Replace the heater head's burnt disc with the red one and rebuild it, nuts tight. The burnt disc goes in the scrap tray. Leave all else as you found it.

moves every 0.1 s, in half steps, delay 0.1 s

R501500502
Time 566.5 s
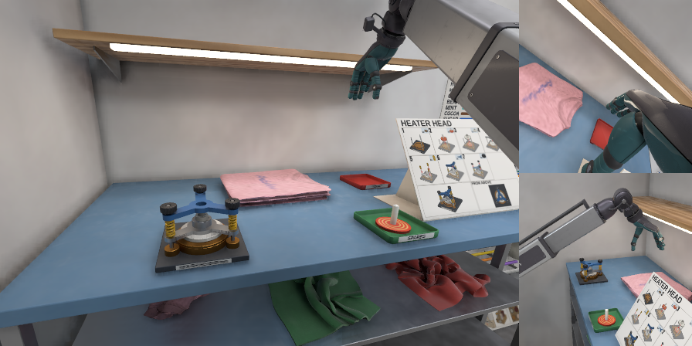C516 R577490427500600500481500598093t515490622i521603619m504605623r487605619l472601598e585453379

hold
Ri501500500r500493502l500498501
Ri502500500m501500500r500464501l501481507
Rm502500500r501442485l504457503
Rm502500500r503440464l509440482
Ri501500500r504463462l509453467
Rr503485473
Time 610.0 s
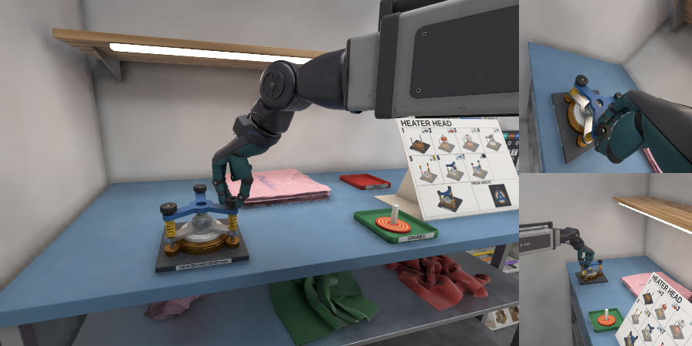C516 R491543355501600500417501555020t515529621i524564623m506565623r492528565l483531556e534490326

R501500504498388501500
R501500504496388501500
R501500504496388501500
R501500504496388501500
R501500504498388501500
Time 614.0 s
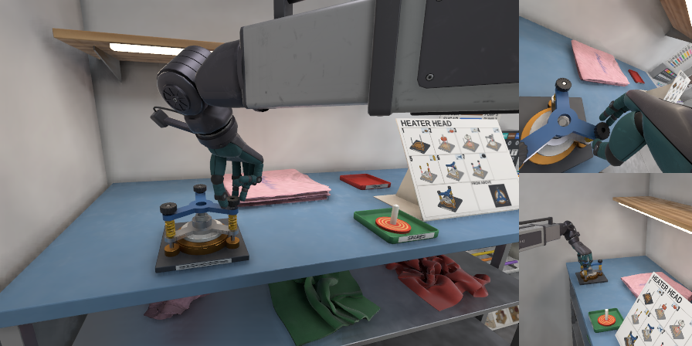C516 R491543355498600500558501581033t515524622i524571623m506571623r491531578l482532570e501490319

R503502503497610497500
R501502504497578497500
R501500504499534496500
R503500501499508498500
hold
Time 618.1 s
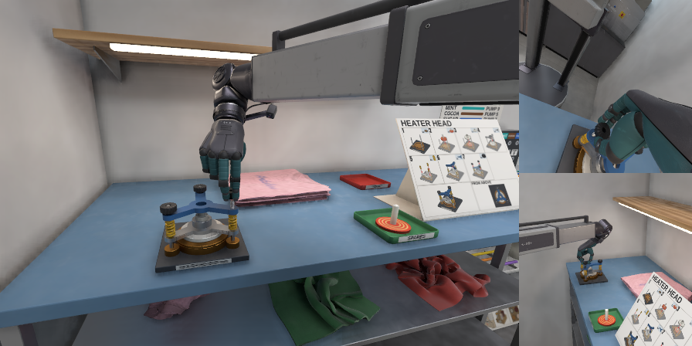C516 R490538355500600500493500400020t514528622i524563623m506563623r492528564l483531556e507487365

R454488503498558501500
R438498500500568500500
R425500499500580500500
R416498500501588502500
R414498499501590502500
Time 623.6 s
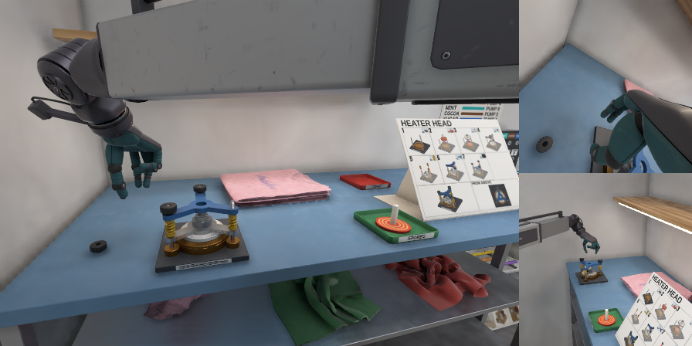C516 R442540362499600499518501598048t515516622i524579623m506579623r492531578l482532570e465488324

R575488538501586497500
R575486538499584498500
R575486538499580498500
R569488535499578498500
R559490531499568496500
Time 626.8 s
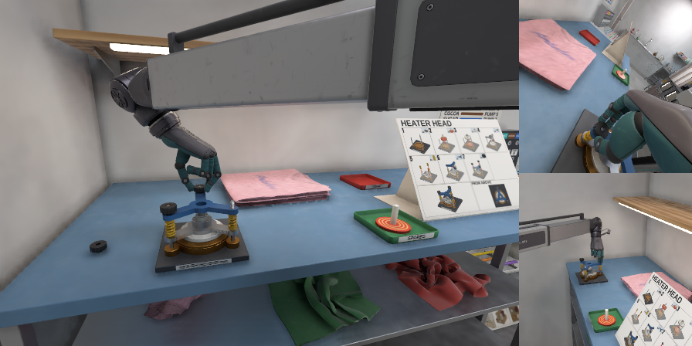C516 R470544375500600500599500515021t514529622i524565623m506564623r492531575l482532567e465492355

R503498501500458500500t502518494r500499496l501500496
R503498503500440500500t502519494i498490498r500499496l501499496
R503500503501426502500r500499496l500499496
R502500506501412502500t499521493i498488497m500492497r500499496l500500496
R500500506501400502500t496523491i499486496m500492496r500499496
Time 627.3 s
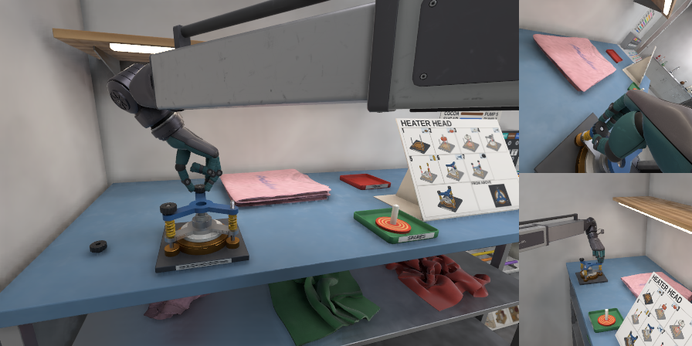C516 R470544375500600499584501555019t519530622i523566623m506561622r492529570l484531560e471491345

R498500507503392501500t493523490i499484495m500494497r500500496
R497500508503394501500t492523490r500500496l500500499
R498498505503432501500i499486496
R501498502501474502500t501524490i498489497m500491496r500500497
Rt503521493i498491498m500491497
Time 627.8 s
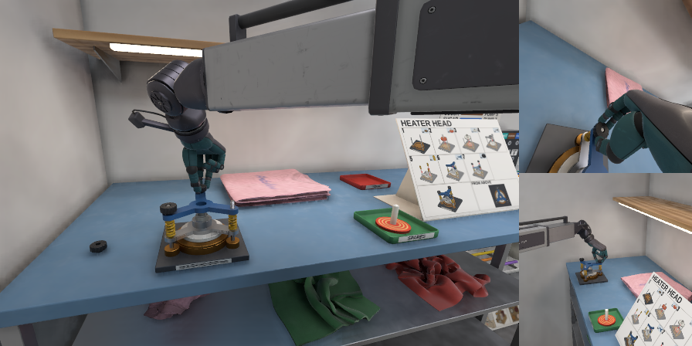C516 R470544376501600500513500599019t512529622i524564622m506563622r492528565l483531557e491491335

Rt503518494i498492498m500492497
R501500504501494502500t503520493i499490498m500491496
R499500503500456500500t503517494i499492498m500492497
R499500503498414501500t503515495i499494498m500494497
R499500503498394501500t504516494i499493498m500493497
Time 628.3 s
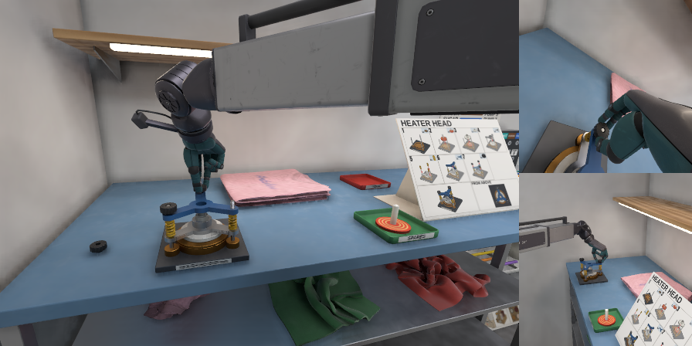C516 R470544376501600500497500600019t512529622i524564623m505563622r492528564l483531556e495491335

R498500501501390502500t503518494i499492498
R500500500499390503500t503518494m500492497
R500500500499390503500
R500500500499390503500
R502498499499390503500t504518494
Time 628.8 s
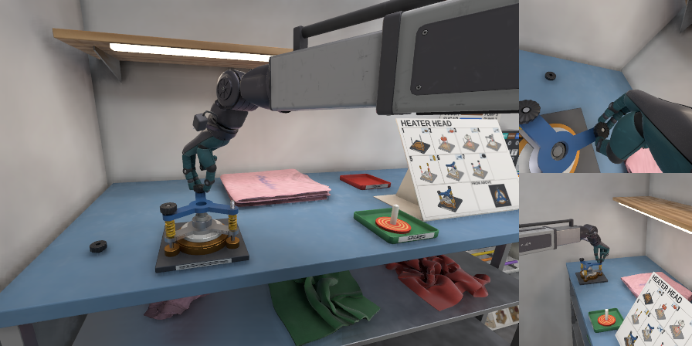C516 R470544376501600500414501551019t512529621i524564622m505563622r492528564l483531556e514491348

R502498499498390501500
R502500499498390501500
R502498499498390501500
R504498499498388501500t504518494i498492498m501494498
R504498500497388499500
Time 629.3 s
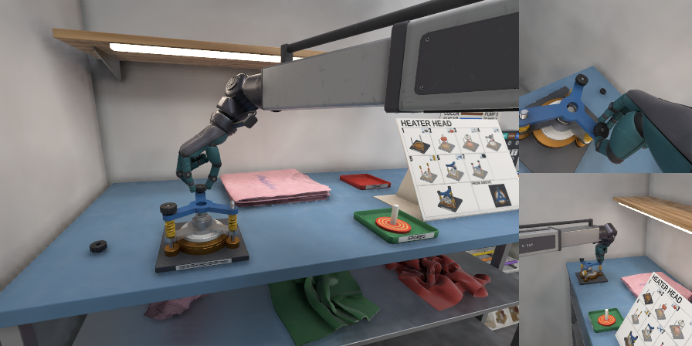C516 R470544376500600501412501453019t513529622i524564622m505563622r492528564l483531556e509491373

R504498500497390499500
R504498500502392499500
R504498500504398500500
R504498500502436499500
R504498500499478498500
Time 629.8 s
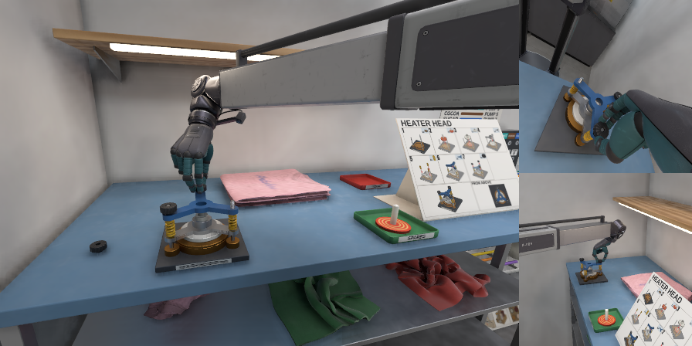C516 R470543376498600502493502400020t514529622i523565623m506563622r492528564l483531556e487491385

hold
hold
R505498502499504498500t502509498i500496499m500496499r500500499
Rt501500500i501500500m500499500r500500499
R504500500499504498500t500499500i500501500m500501500r499500500
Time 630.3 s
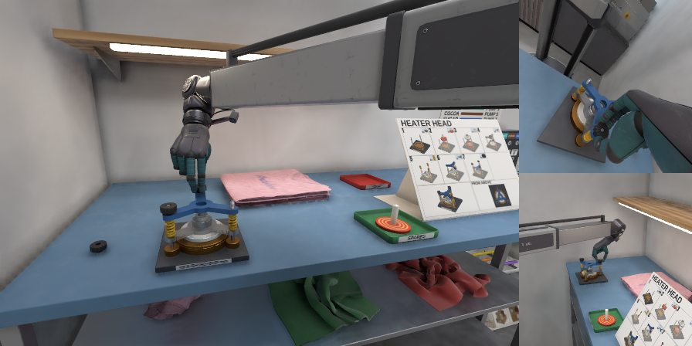C516 R470543376498600501503501400020t514529622i524565623m506563622r492528564l483531556e484491386

Rr499500500
Rt501500500i499501500m500501500r500500499
R503500501500510500500t501500500i500502500m500501500r501500500
R501498502500548500500t501496499i500504500m500504499
R501496502497588499500t501496499i500503500m500504499
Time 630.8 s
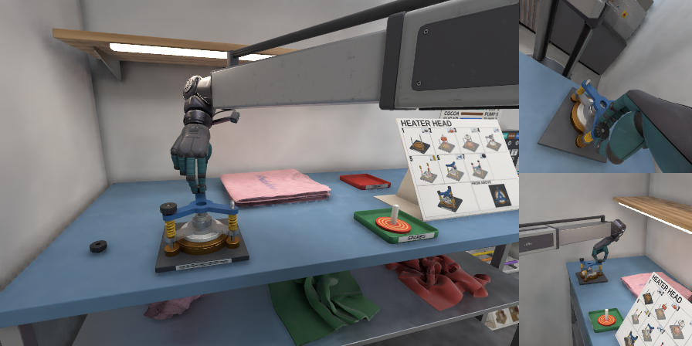C516 R470543376499600501499501400025t513526622i523567623m506566623r492528564l483531556e485491386

R503496501498608501500i500501500m500503500r499500500
R500498500501612502500t501499500i500501500m500502500r499501506l500500502
R500498500501614502500t501501501m500502501l500500508
R500498500499614503500i500502501r499503507l500500508
R501498502501612502500i500501500r500501504l499501510
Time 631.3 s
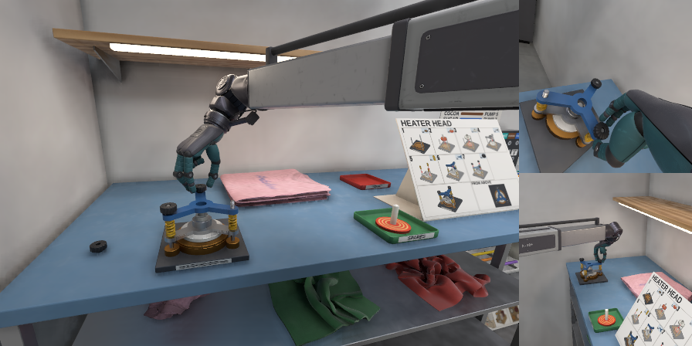C516 R470543376501600500419501441032t514523621i523570623m506570622r492529569l483531560e506491377

R501498502501612502500i500501500r500501503
R501498502503614501500r500501503l500502505
R501498502503614501500r499501503l500501502
R500498500503612503500l500501502
R500498500503612503500r500500502
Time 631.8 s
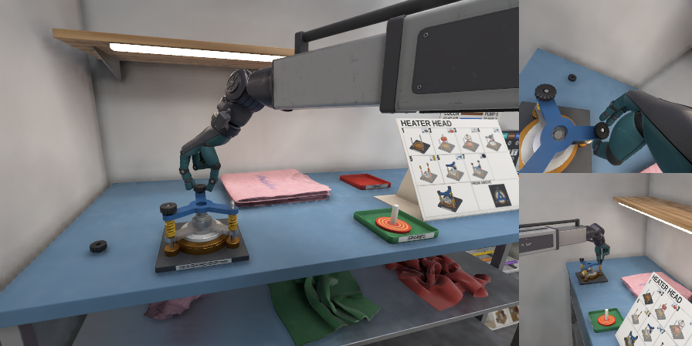C516 R470543376502600498408502540032t515524622i524571623m506571623r492532576l482532569e514491352

R499498503503612501500
R497496503504612499500
R500496504504612499500
R500498504504612499500
R500498504502612499500
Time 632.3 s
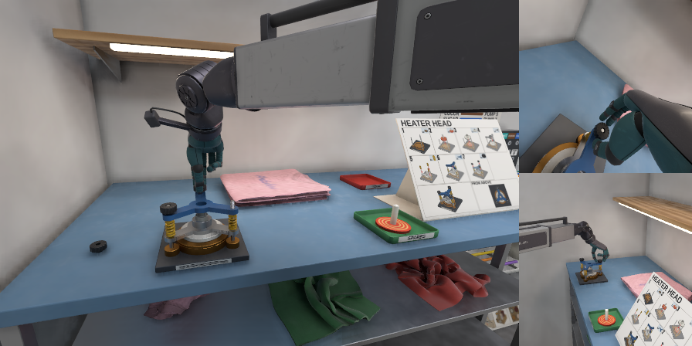C516 R470543376500600498488501599032t515524622i524571623m506571623r492532578l481532570e498491336

R501498504501614497500
R501498502501612497500
R501500502499612498500
R501502504499612498500
R501502504499604498500
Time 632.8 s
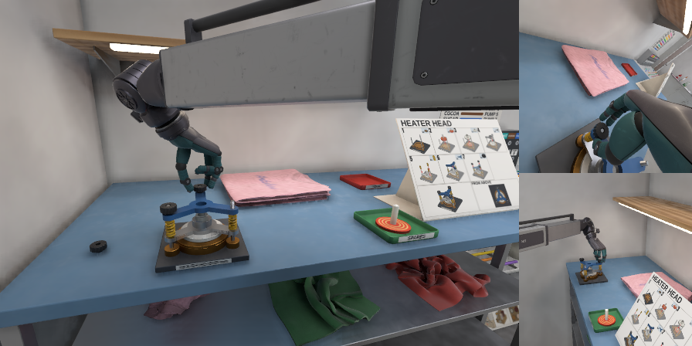C516 R470543376499600500580501560032t515524622i524571623m506571623r492532578l481532570e472491344

R501500504499566498500
R501498504497524499500
R501500502
R501500502
R501500502500500500500
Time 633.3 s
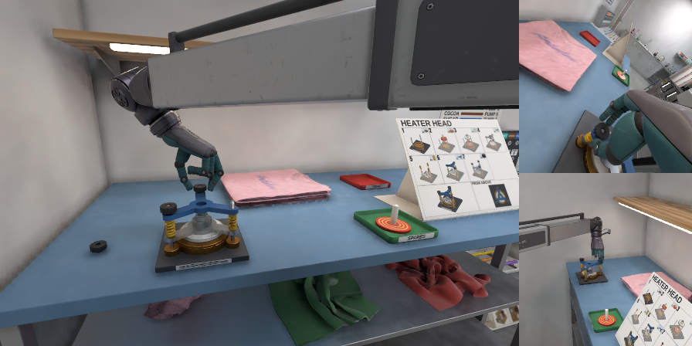C516 R470543376500600500599500515032t515524622i524571623m506571623r492532578l481532570e465491355

hold
Rt500504500i500497500m500496500
Rt500506500i500495500m500495500
Ri500495500m500495500
Rt500502500i500495500m500495500
Rt501504498i500499499m500498499r500500499l501500500
Rt501510497i500497499m500496498r500499496l501499497
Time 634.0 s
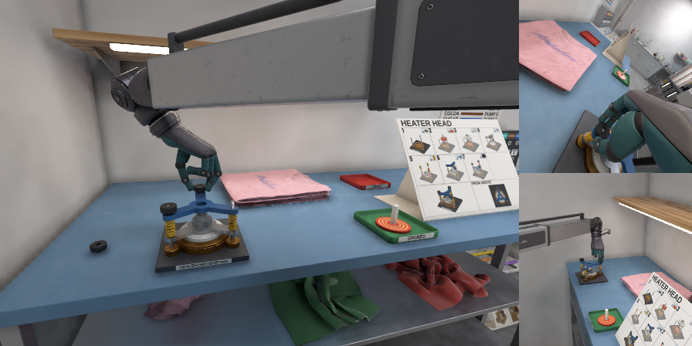C516 R470543376500600500599500515024t515527623i524566623m506566623r492532578l481532570e464491355

Rt502514495i499496498m500495497l502499496
Ri499495499r500499496
R503498503500476500500t501513496i499494499m500494498r500499496l502500496
R503498503500432500500r500499496l501499496
R503498501501400502500t501514496m500493498r500499496l501499496
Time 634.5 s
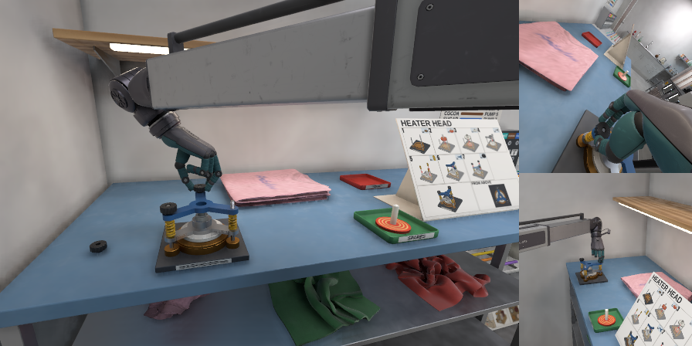C516 R470544376500600500598500522021t515529621i523566622m506566622r492530574l483531566e465491354

R501498502501390502500t502516495i499493499m500493498r500499496l501499496
R501498502500388500500t502518494m500492497r500499496l501500496
R501498502503388501500m500493497r500499496
R501500502503388501500i499493498r500499496l500500498
R501500502501388502500r500500496l500501498
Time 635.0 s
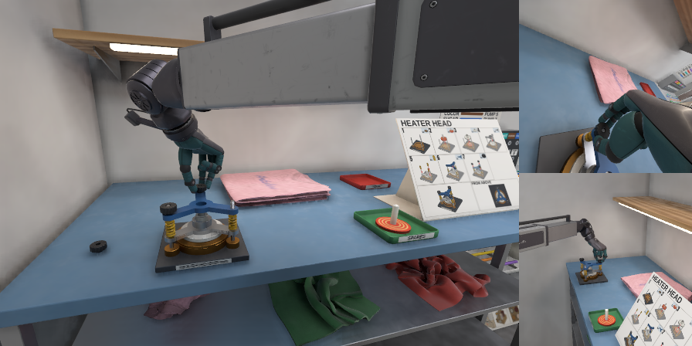C516 R470543376500600499536501593021t515529622i523565623m506565622r492529568l484530559e485491337

R501500502501388502500
R503500501499388503500
R503500501499388503500t501518494r500500497
R503500501500388504500
R501498502500388504500
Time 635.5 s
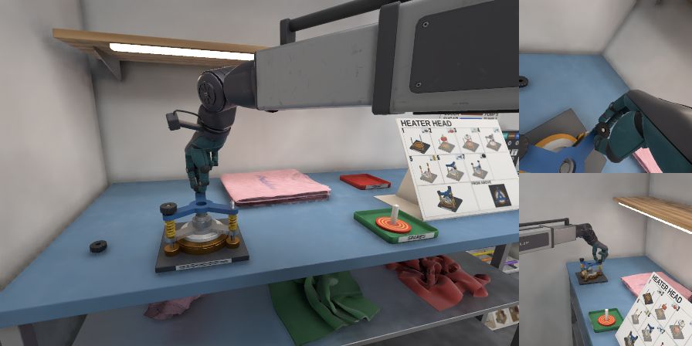C516 R470543376502600499437502578021t516530622i523565623m506565622r492529565l483531557e509491341

R501498504499388503500
R501500502497386503500
R501498502497386503500
R501498502496388501500
R501498502496388501500t500516494
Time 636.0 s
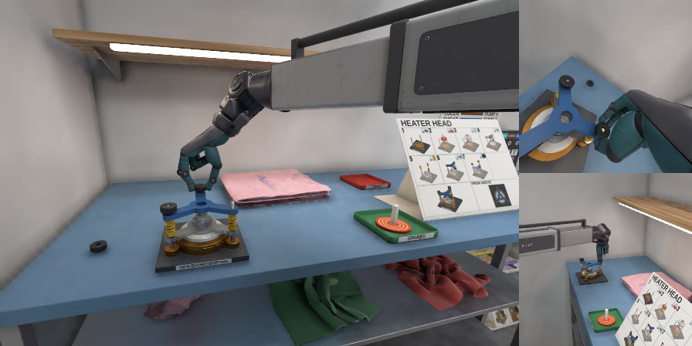C516 R470543376501600501401501484021t516530622i523566623m506565622r492529564l483531556e514491365

R501498502498386501500
R501498502497386499500
R501498502499388498500
R501498502500388500500
R503498501501412502500
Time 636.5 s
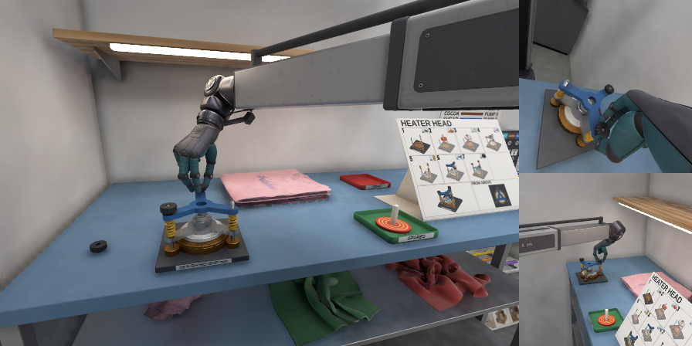C516 R470543376499600502464501407021t515530622i523566623m506565622r492529564l483531556e495491384

R500498500500456500500
hold
Rt499511497i500495499m500495499
hold
hold
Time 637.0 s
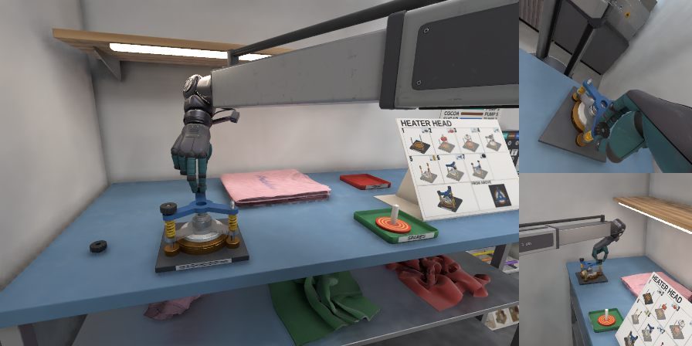C516 R470543376498600502503502400021t515530622i524566623m506565622r492529564l483531556e485491385

hold
R502498499
hold
Rt499513496i499495499
Rt500515495i499494499m500494498
Rt500517494i499493498
Rt500513496i499495499m500495498r499500499
R502500499500502500500t500504499i500498500m500498500r500500499
R502500499497504499500t500499500i500501500m500501500r501500500
Rr501500500
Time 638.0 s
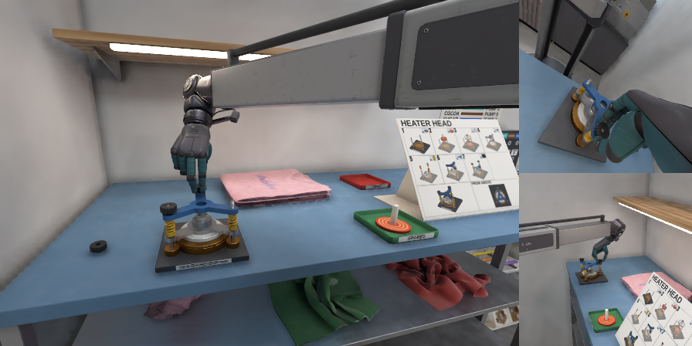C516 R470543376498600501502502400022t515528622i524565623m506565623r492529564l483531556e485491385

Rt500500499i500502500m500502500r499500500
Rt500500499i500502500m500502500r499500500
R501498502500508500500t500498500i500504500m500503500
R501496502500546500500t500497500i500503500m500503500
R501496502497588499500i500501500
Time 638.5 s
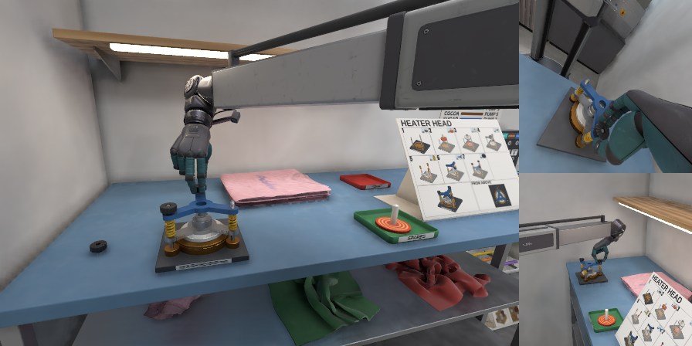C516 R470543376499600501495501400028t515525622i524569623m506568623r492529564l483531557e485491386

R503496501497608499500m500502500r500500503l500500503
R502498499498612501500i500501500r500499505l500500504
R503498501501612502500r499502509l500500509
R503498501501612502500i500502500r499502507l500499507
R503498501501612502500r499501504l499501507
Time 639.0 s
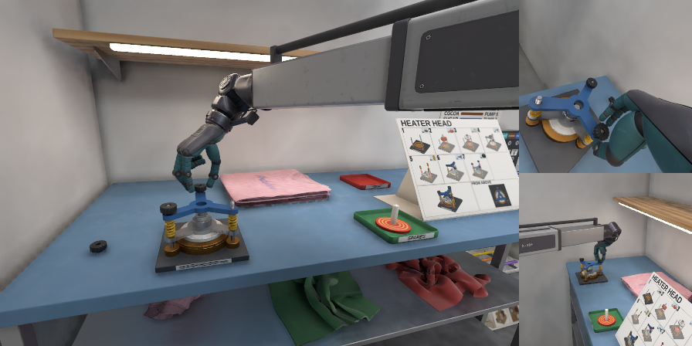C516 R470543376501600499413501450032t515523622i524570623m506571623r492529572l483531563e506491377

R500500500503612501500r500501503l500501505
R500500500503612501500m501501500r500501503l500502504
R501498502503612501500
R501498502503612501500l500501502
R501498502503612501500
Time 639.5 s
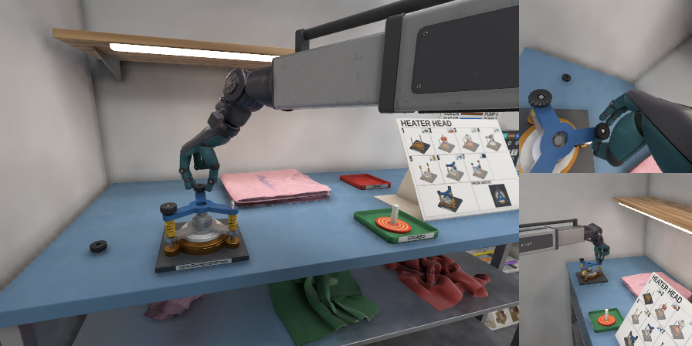C516 R470543375501600498413502549033t515523622i524571623m507572623r492531578l482532569e514491352

R501498502504612500500
R500498504504612499500
R500498504504612499500
R501498504504612499500
R501498504501612497500
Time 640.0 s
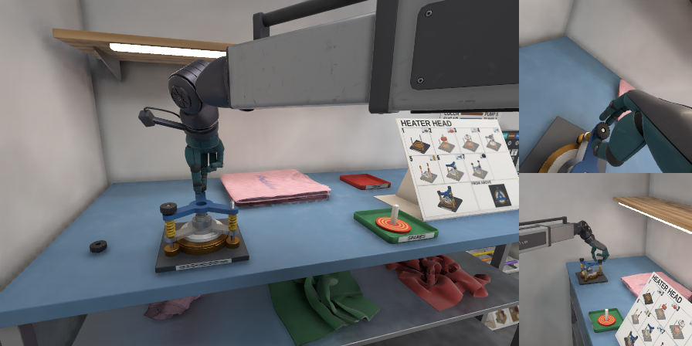C516 R470543376499600499498501600033t515523622i524571623m507572623r492531578l482532570e498491336

R501498504501612497500
R501498504501612497500
R501500504499612498500
R501502504497612497500
R501502504497604497500
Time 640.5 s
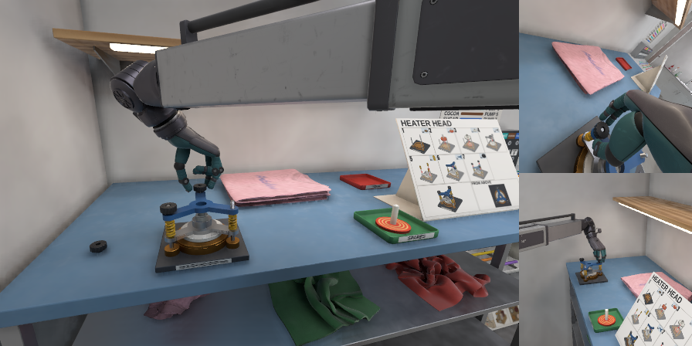C516 R470543376498600500585501552033t515523622i524571623m507572623r492531578l482532570e473491343

R501500504499566496500
R501498504499524498500
hold
hold
hold
hold
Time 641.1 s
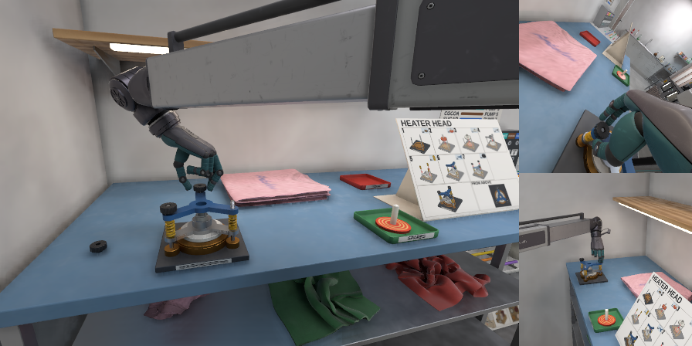C516 R470543376500600500599500515033t515523622i524571623m507572623r492531578l482532570e464491355

R503500503
hold
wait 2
Rt500503500i500499500m500497500
Rt500505500i500497500m500495500
hold
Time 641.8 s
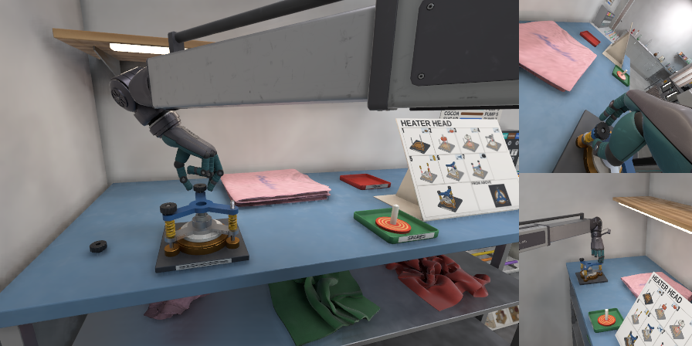C516 R470543376500600500599500515031t515525622i524571623m507570623r492531578l482532570e465491355

Rt500504500i500497500m500495500
Rt500504500i500497500
Rt500499500m499500500
Ri500497500
hold
Rt501508499i499499500m500495499
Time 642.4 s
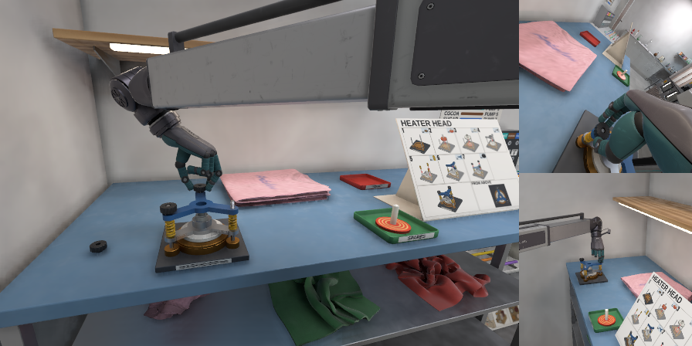C516 R470543376500600500599500515025t515527622i524566623m506567623r492531578l482532570e465491355

Rt501514496i499497499m500491497r500499496l501499497
Rt501511497i499498499m500493498l502499496
Rt501511497i499496499r500499496
R503500503500476500500t501511496m500493497r500499496l502500496
R501500504500432500500r500499496l501499496
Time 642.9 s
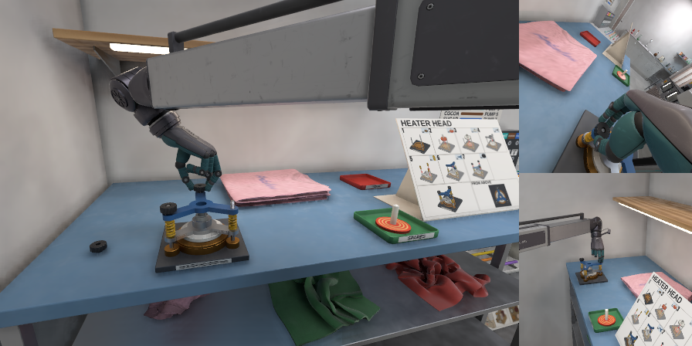C516 R470543376500600500599500517021t515529622i523565622m506566623r492530574l483531566e465491355

R501500502500400500500t501512496r500499496l501499496
R500498500500390500500t500514496i500496499m500492498r500499496l501499496
R503498501501388502500t500515495m500491497r500499496
R503500501501388502500t499517495i499495499r500499496l500500498
R503500501503388501500t499517494i499495499r500499496l500501498
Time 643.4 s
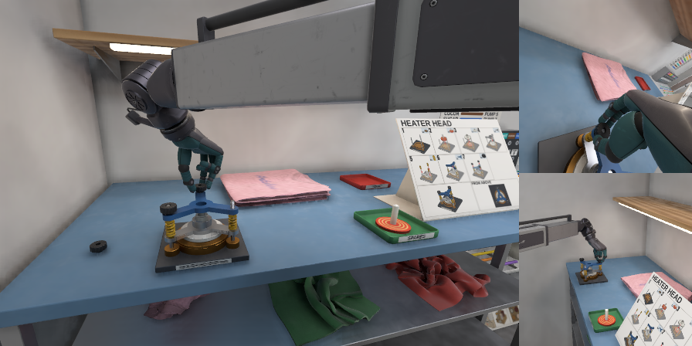C516 R470543376500600499545501589020t517529621i524564622m506565623r492528569l484530560e480491339

R503500501501388502500r500500496
R503500501501388502500l500501499
R503500501501388502500
R503500501499388503500
R503500503499388503500t498516495r500501498
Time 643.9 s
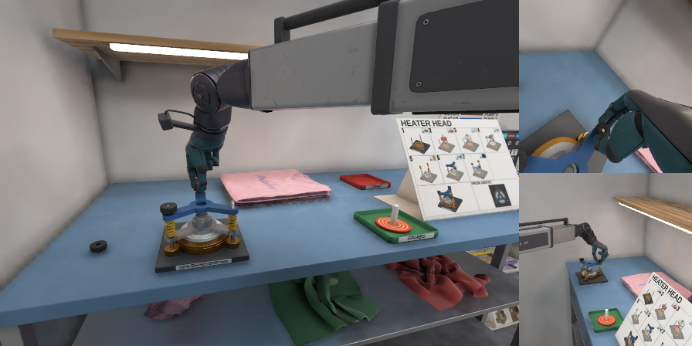C516 R470543376502600500445501584020t517530621i523564622m506566623r492528565l483531557e505491338

R503500503500388504500
R503500503497388503500
R501500504497388503500
R501500504497386503500
R501500504496386501500
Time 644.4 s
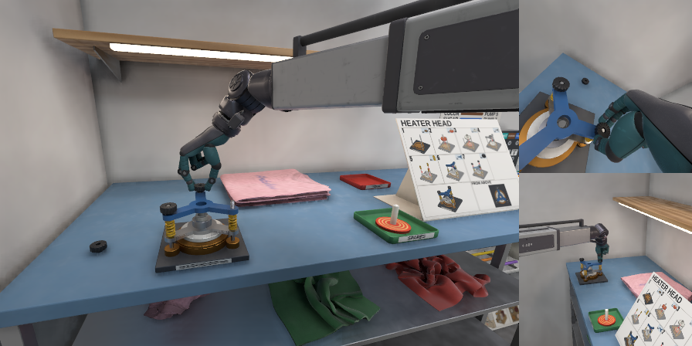C516 R470543375501600501400501495020t516530622i523564622m506566623r492529564l483531557e515491360

R501500504498388501500
R501500504498388501500t497516494i500495499m500490496r499500498
R501500504497388499500
R501500504497386499500
R501498502500386500500
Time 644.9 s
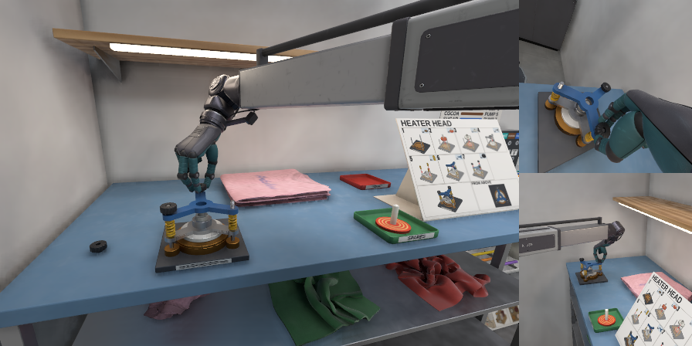C516 R470543376499600501454501411020t515530622i524564622m506566623r492529564l483531557e500491382

R501498502502414499500
R500498500500458500500
hold
hold
R501500502499502498500t499512496i499497499m499492497r500500499
